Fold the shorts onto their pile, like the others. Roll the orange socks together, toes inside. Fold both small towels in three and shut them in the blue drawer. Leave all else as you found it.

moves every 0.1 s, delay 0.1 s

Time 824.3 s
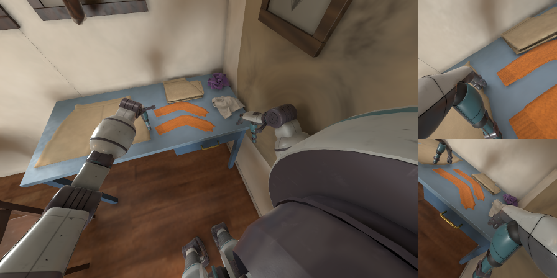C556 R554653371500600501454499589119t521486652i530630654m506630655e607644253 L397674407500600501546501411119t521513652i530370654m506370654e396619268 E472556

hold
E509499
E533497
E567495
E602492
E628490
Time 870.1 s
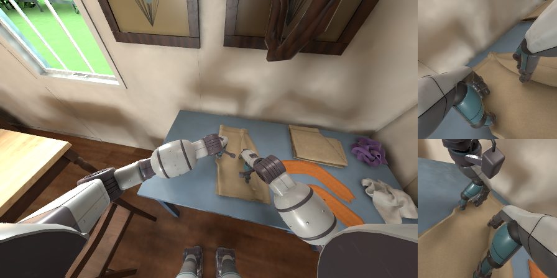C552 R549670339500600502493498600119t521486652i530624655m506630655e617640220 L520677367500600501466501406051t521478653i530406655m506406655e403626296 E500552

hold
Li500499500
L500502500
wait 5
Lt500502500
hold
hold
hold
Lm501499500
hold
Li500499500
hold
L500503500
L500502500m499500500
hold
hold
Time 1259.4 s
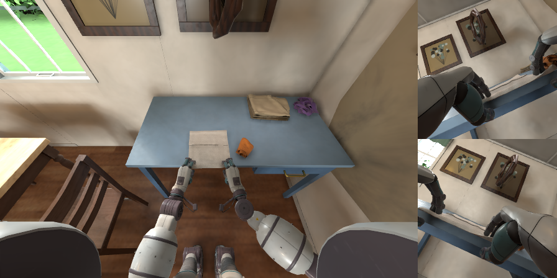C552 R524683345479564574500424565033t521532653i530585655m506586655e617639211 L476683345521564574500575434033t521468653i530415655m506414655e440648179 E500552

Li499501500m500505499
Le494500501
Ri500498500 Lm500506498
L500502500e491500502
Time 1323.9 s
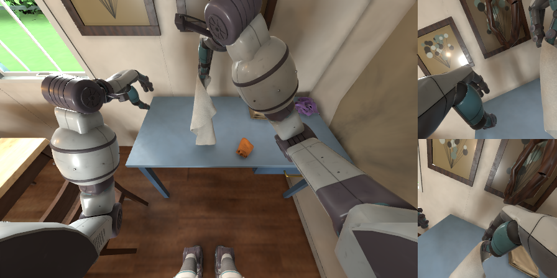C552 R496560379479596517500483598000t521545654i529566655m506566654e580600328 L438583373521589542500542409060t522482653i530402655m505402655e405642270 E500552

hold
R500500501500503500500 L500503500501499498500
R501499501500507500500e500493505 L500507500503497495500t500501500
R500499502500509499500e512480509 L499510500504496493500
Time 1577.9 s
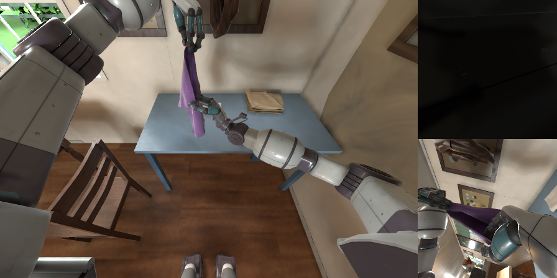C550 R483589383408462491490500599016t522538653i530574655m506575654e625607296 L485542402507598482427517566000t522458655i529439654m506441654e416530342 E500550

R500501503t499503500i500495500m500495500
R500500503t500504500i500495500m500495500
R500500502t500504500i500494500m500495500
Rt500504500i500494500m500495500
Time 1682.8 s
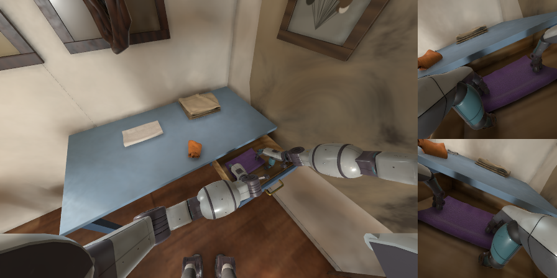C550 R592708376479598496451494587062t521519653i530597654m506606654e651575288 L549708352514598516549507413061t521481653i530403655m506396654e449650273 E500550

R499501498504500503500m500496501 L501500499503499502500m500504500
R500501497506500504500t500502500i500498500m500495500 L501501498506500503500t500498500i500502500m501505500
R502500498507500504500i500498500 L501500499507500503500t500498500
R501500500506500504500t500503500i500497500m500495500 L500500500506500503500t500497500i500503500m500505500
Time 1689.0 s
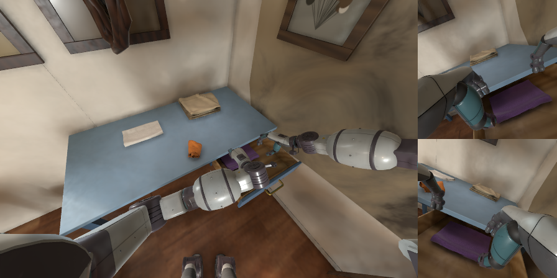C550 R586672381472596507452479585059t521518653i530598654m506598654e661557279 L544671357509595528548521415059t521482653i530402655m506402655e444646282 E500550

hold
hold
hold
Re501503498
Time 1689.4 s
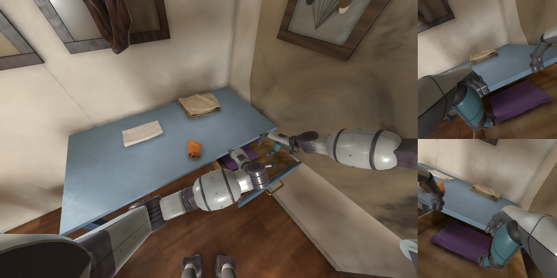C550 R586672381472596507452479585059t521518653i530598654m506598654e661556279 L544672357509595528548521415059t521482653i530402655m506402655e444646282 E500550

R499500500e501505496
Re501508495
R500499500
Re502507494
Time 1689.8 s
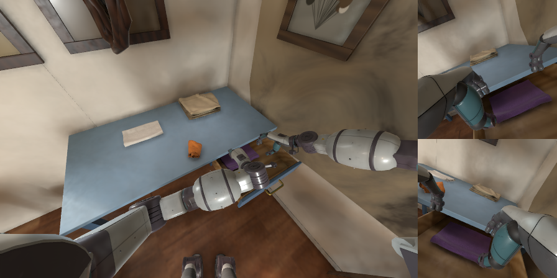C550 R586671381472596507452479585059t521518653i530598654m506598654e661558278 L543671357509595529548521415059t521482653i530402655m506402655e444646282 E500550

Re502509493
Re502510492
Re501510492
Re501511492
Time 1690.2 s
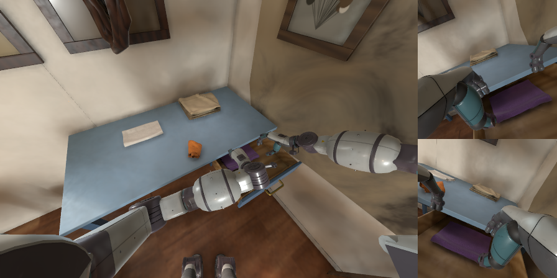C550 R586671381472596507452479585059t521518653i530598654m506598654e662561276 L543671356509595529548521415059t521482653i530402655m506402655e444646282 E500550

Re501511492
Re501512491
Re501513490
Re500514490
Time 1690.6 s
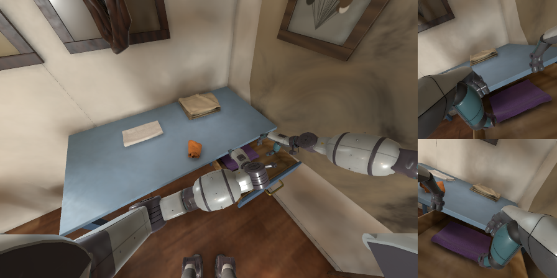C550 R586671381472596507452479585059t521518653i530598654m506598654e662565273 L543671356509595528548521415059t521482653i530402655m506402655e444646282 E500550

Re500515490
Re500515490
Re499516490
R499500500e499517489
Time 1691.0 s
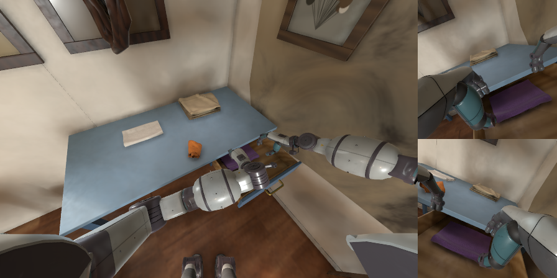C550 R586672381472596507452479585059t521518653i530598654m506598654e662571269 L543672356509596528548521415059t521482653i530402655m506402655e444646282 E500550

Re498517489
Re497519490
Re497518489
Re496519488
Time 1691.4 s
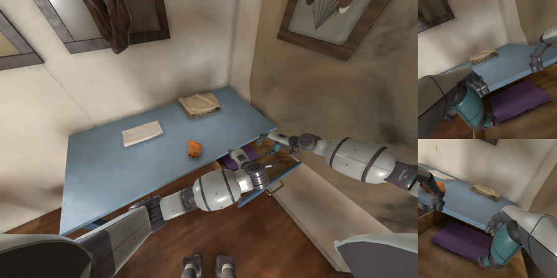C550 R586671381472596507452479585059t521518653i530598654m506598654e661578264 L543671357509595529548521415059t521482653i530402655m506402655e444646282 E500550

Re496520488
Re495521488
Re494522488
Re493523488
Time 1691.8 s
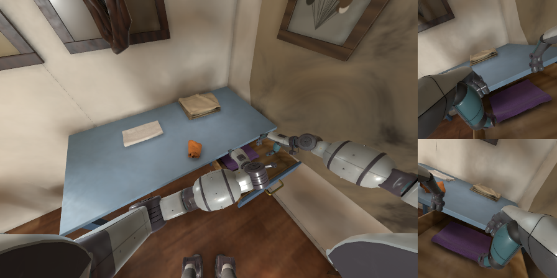C550 R586672381472596507452479585059t521518653i530598654m506598654e660586260 L543672356509596528548521415059t521482653i530402655m506402655e444646282 E500550

R500500500
hold
Re499502498
hold
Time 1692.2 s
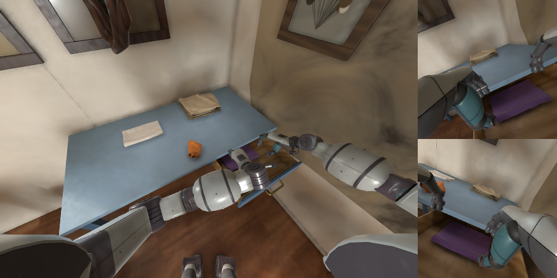C550 R586671381472596507452479585059t521518653i530598654m506598654e658592256 L543671356509595529548521415059t521482653i530402655m506402655e444646282 E500550

hold
hold
hold
Re504490505
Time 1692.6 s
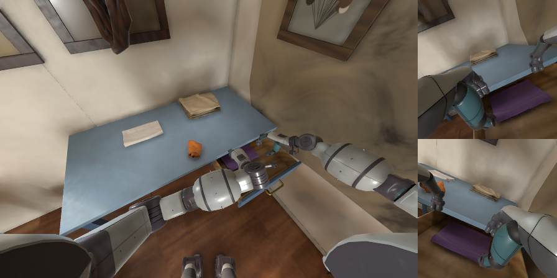C550 R586672381472596507452479585059t521518653i530598654m506598654e658593256 L544672356509595528548521415059t521482653i530402655m506402655e444646282 E500550

Re506483509
Re507479511
Re505481510
Re505482510
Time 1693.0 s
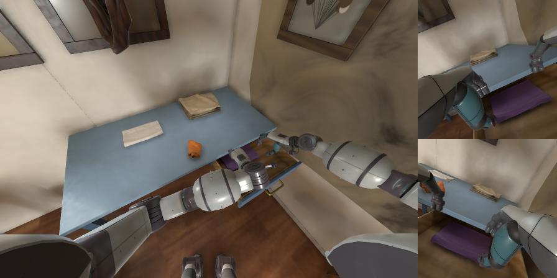C550 R586671381472596508452479585059t521518653i530598654m506598654e659587259 L543671356509595529548521415059t521482653i530402655m506402655e444646282 E500550

Re504483509
Re503484509
Re503484509
Re503484509
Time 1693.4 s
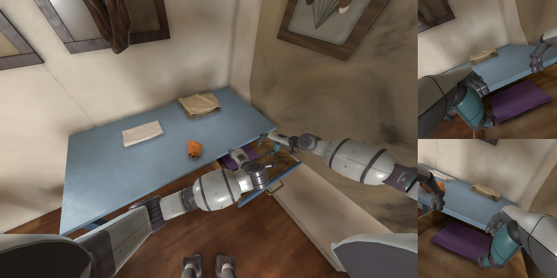C550 R586671381472596508452479585059t521518653i530598654m506598654e661580263 L543671357509595529548521415059t521482653i530402655m506402655e444646282 E500550

Re502486509
Re502485509
Re501486509
Re501487509
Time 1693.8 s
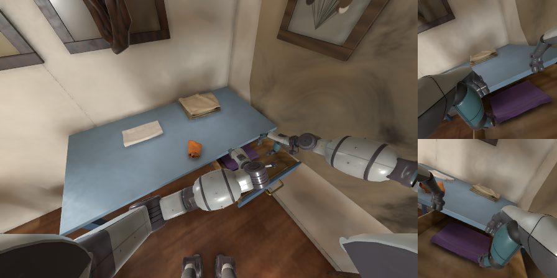C550 R586671381472596508452479585059t521518653i530598654m506598654e662574266 L544671357509595529548521415059t521482653i530402655m506402655e444646282 E500550

Re500487510
Re500487508
R500500500e500488508
Re500489508
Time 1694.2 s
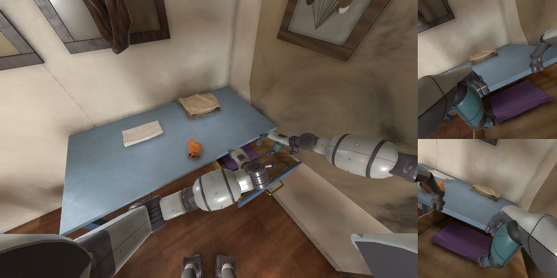C550 R586672381472596508452479585059t521518653i530598654m506598654e662569270 L544672357509595529548521415059t521482653i530402655m506402655e444646282 E500550

Re500489508
Re499489508
hold
Re499491507
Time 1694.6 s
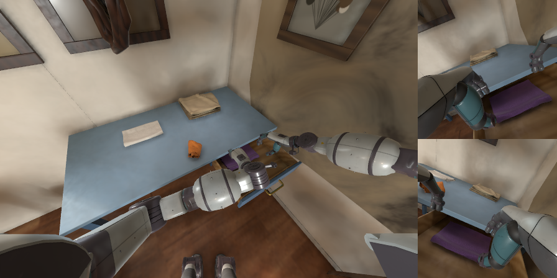C550 R586671381471596508452479585059t521518653i530598654m506598654e662565273 L543671357509595529548521415059t521482653i530402655m506402655e444646282 E500550

hold
Re499489508
hold
Re498491508
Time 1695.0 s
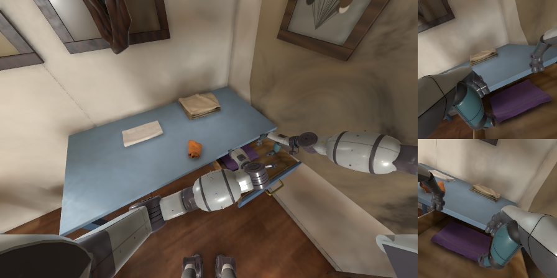C550 R586671381471596508452479585059t521518653i530598654m506598654e662562275 L543671356509595529548521415059t521482653i530402655m506402655e444646282 E500550

hold
Re499492506
hold
Re499493505
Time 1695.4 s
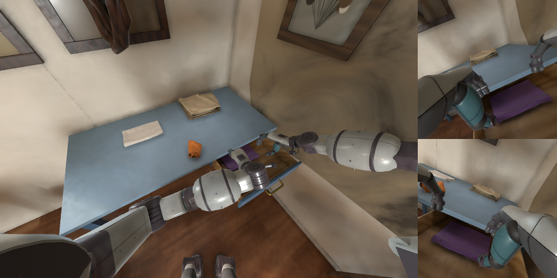C550 R586672381471596507452479585059t521518653i530598654m506598654e661559277 L544671356509595529548521415059t521482653i530402655m506402655e444646282 E500550

hold
hold
Re499494504
hold
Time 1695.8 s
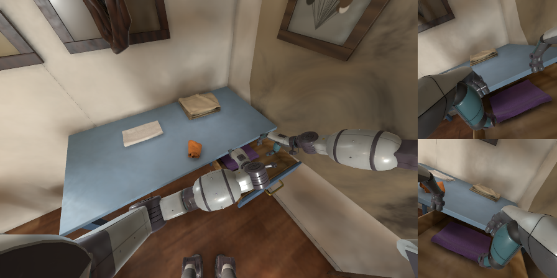C550 R586671381471596507452479585059t521518653i530598654m506598654e661557279 L544671356509595528548521415059t521482653i530402655m506402655e444646282 E500550

hold
Re498495504
hold
hold
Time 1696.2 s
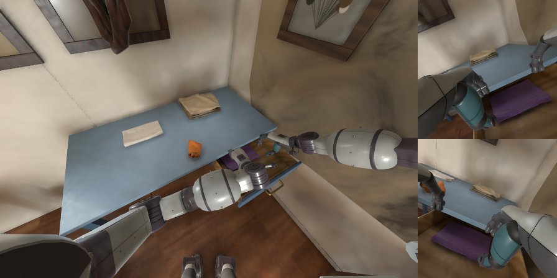C550 R586672381471596507452479585059t521518653i530598654m506598654e661555280 L543672357509595529548521415059t521482653i530402655m506402655e444646282 E500550

Re499496504
R500500500 L499500500
R492494502500501500500 L490494504499501500500
R481488502500503499500 L478487508498502500500
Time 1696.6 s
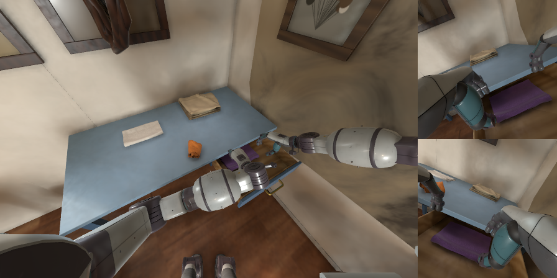C550 R585671381471596507452479585059t521518653i530598654m506598654e660554282 L543671356509596528548521415059t521482653i530402655m506402655e444646282 E500550

R472483502499504499500 L469483510498503500500e469494506
R470483502499504499500 L466483510499504500500e466493506
R471484503499504499500 L466485510499504500500e464492505
R472486503499505499500 L468485511499505499500e465492504
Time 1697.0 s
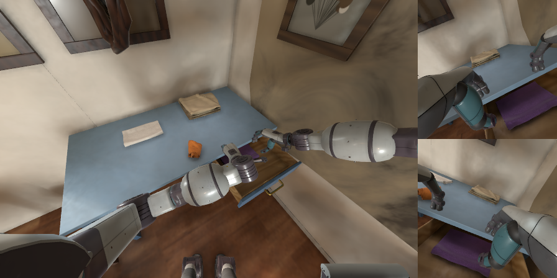C550 R575665382473596508456480588059t521518653i530598654m506598654e658548286 L532665360510596526544520412059t521482653i530402655m506402655e434644284 E500550

R473485503498505499500e490486517 L469486511498505499500e465490503
R472488501498505499500e490489517 L468488510498505499500e465490502
R471487502498505499500 L468488511498505499500e465488502
R471490501498506499500 L468490511498506499500
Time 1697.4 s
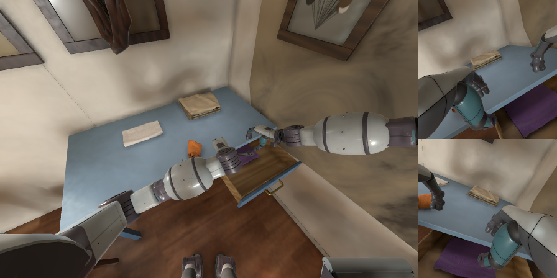C550 R564660383474596508463482591059t521518653i530598654m506598654e654542293 L519660364513596524538517409059t521482653i530402655m506402655e419640285 E500550

R472490502498506499500e491499513 L468490512498506500500
R473491501498507499500e493506510 L468491512498507499500
R473492500498507499500e493508510 L469491512498507499500
R472490501498507500500e492508510 L469490513498507499500
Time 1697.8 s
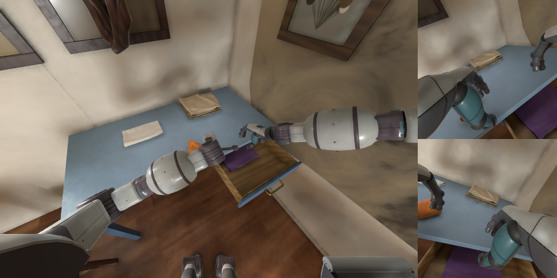C550 R553656383476597507471486595059t521518653i530598654m506598654e650541299 L506656368515597519529514405059t521482653i530402655m506402655e405635285 E500550

R471491500498507500500e491511510 L468491513497507499500
R471492499498507499500e489509513 L468492513497507499500
R472493499498508499500e486505517 L469493513497508499500
R472493500497508499500 L470493514497509499500
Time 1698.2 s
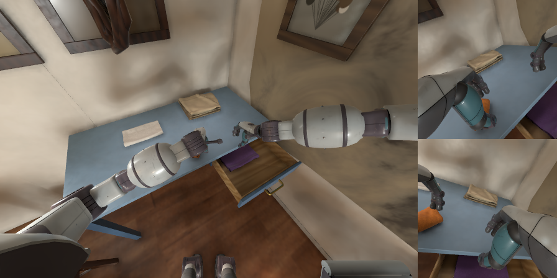C550 R542653383477597506481489598059t521518653i530598654m506598654e646545304 L494653373518597514520511403059t521482653i530402655m506402655e391628285 E500550

R471493500497508500500 L469494515496509499500
R471494499497509499500 L469494515496509499500
R472496498497509499500 L470496514496509499500e472475499
R472497498496509500500 L472496514497509499500e474476500
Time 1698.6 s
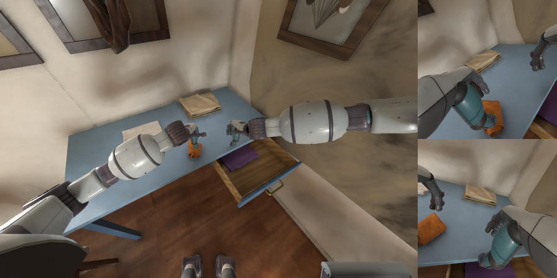C550 R530650382479598505493494600059t521518653i530598654m506598654e639546311 L482650378520598507507506400059t521482653i530402655m506402655e379619284 E500550

R481498499497506500500 L480498510498506499500e483483500
R491500499 L490500505e493493499
L499499501
L502499499500500500500
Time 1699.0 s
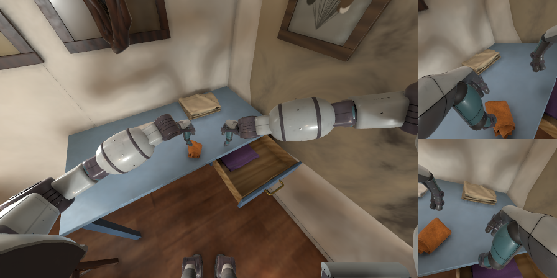C550 R524649382479598503500497600059t521518653i530598654m506598654e634546317 L475649382521598503500503400059t521482653i530402655m506402655e372612283 E500550

R501501499500500500500 L501501499
hold
B500500503
B500500511
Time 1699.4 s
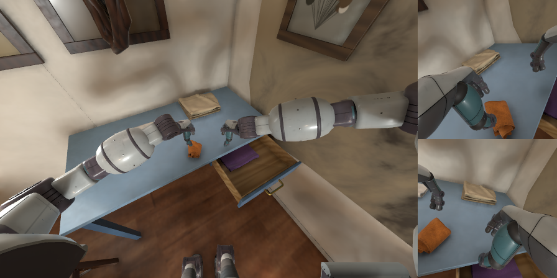C550 R524649382479598503500497600059t521518653i530598654m506598654e633546317 L475649382521598503500503400059t521482653i530402655m506402655e372612284 E500550

B500500526
B500500542
B501500556
B501500567
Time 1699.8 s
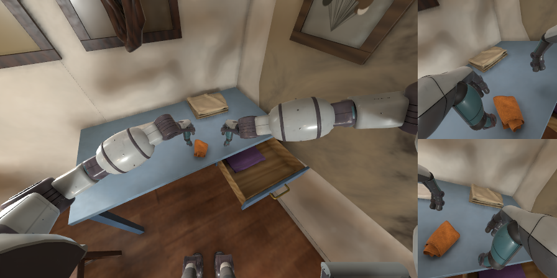C550 R524649382479598503500497600059t521518653i530598654m506598654e632546317 L475649382521598503500503400059t521482653i530402655m506402655e371612284 E500550

B501501574
L500500500 B500501578
B500500578
B500500575
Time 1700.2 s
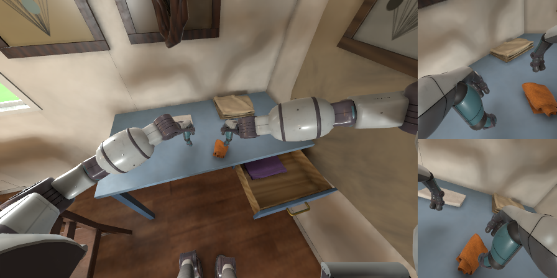C550 R524650382479598503500497600059t521518653i530598654m506598654e633546317 L475649382521598503500503400059t521482653i530402655m506402655e372612283 E500550

B501500567
B501500557
B500500544
B500500529
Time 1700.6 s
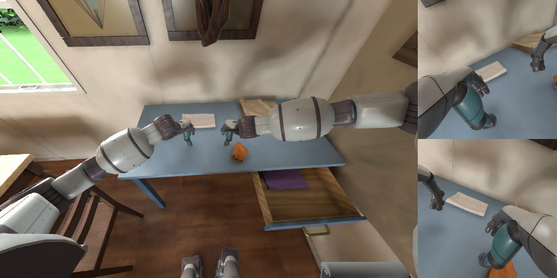C550 R524649382479598503500497600059t521518653i530598654m506598654e633546318 L475649382521598503500503400059t521482653i530402655m506402655e372612284 E500550

hold
hold
hold
hold
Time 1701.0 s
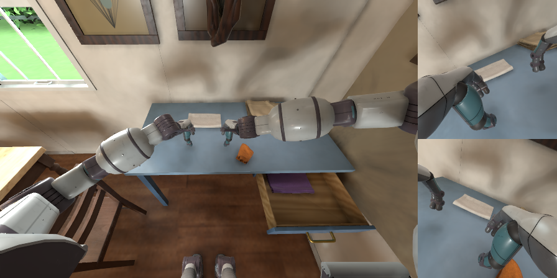C550 R524649382479598503500497600059t521518653i530598654m506598654e633546318 L475649382521598503500503400059t521482653i530402655m506402655e372612284 E500550

hold
hold
hold
hold
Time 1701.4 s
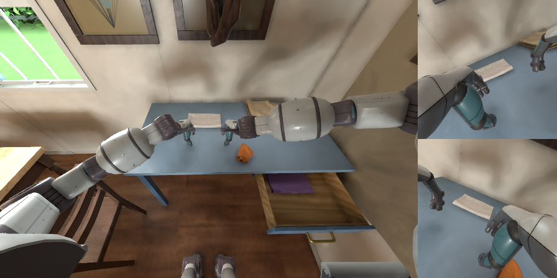C550 R524649382479598503500497600059t521518653i530598654m506598654e633546317 L475649382521598503500503400059t521482653i530402655m506402655e372612284 E500550

hold
hold
Re504511495
Re508522491
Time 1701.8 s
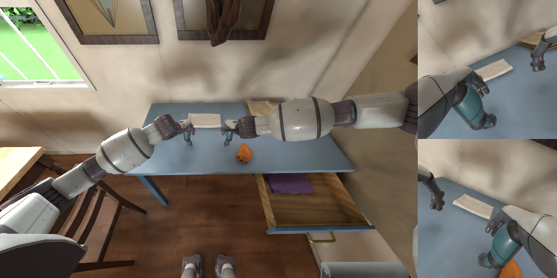C550 R524649382479598503500497600059t521518653i530598654m506598654e633546317 L475649382521598503500503400059t521482653i530402655m506402655e372612284 E500550

Re509528488
Re509529487
Re507528487
Re506529487
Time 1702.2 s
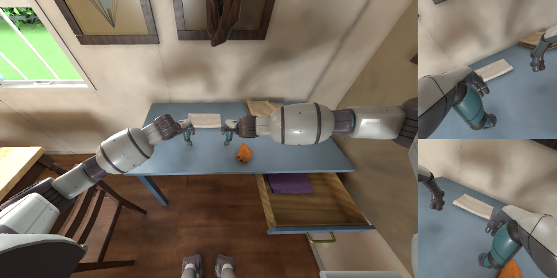C550 R524649382479598503500497600059t521518653i530598654m506598654e636556313 L475649382521598503500503400059t521482653i530402655m506402655e372612284 E500550

Re505529487
R499500500e504528487
Re503528487
Re502528487
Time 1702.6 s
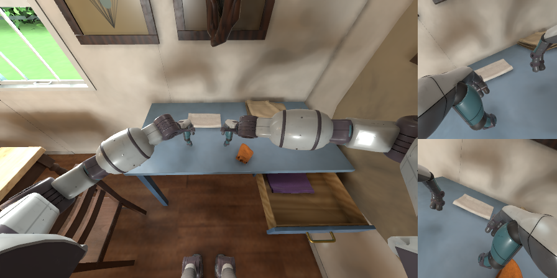C550 R524649382479598503500497600059t521518653i530598654m506598654e638567308 L475649382521598503500503400059t521482653i530402655m506402655e372612284 E500550

Re502528486
Re500527486
Re499527486
Re498528487
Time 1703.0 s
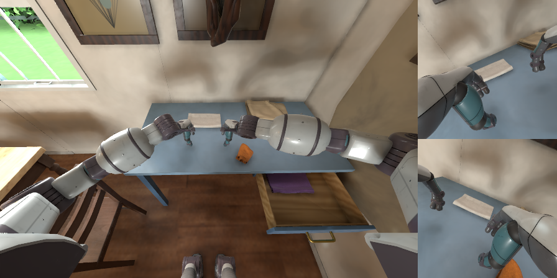C550 R524649382479598503500497600059t521518653i530598654m506598654e638578304 L475649382521598503500503400059t521482653i530402655m506402655e372612284 E500550

Re498528487
Re496528487
Re495527486
Re494528486
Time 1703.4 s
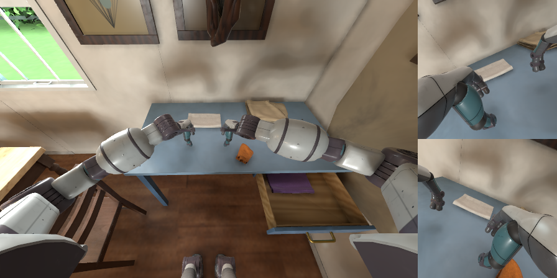C550 R524649382479598503500497600059t521518653i530598654m506598654e637589298 L475649382521598503500503400059t521482653i530402655m506402655e372612284 E500550

Re493529485
Re491529485
Re490528485
Re489529485
